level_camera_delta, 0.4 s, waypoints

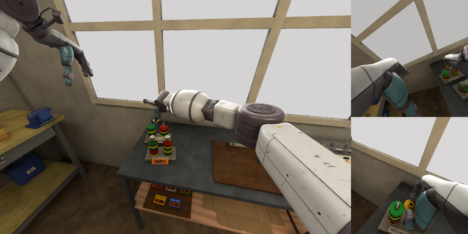R -137 485 751, -28 96 2, 7 0 100, 19, tips 24 30 134, 26 84 136, 9 55 78. L -399 131 540, 0 100 0, 7 0 -100, 119, tips 22 14 152, 30 -130 154, 6 -130 154. Base. Camera 661, 0 52 86, 100 0 0

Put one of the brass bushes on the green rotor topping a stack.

R492505504501500501485t501520492i503481491m500500500 L501499499500500500500 B500500500
